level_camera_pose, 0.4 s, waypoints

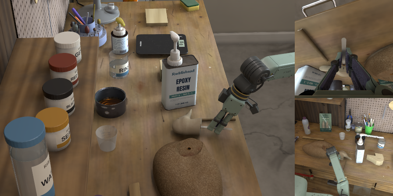R 224 1043 1265, -42 91 2, -21 -7 -98, 8. Base. Camera 1980, 0 59 81, 100 0 0
R556761566458591502479493402008 B500500500

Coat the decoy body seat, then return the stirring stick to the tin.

R568761564459591502479493402000 B501500500
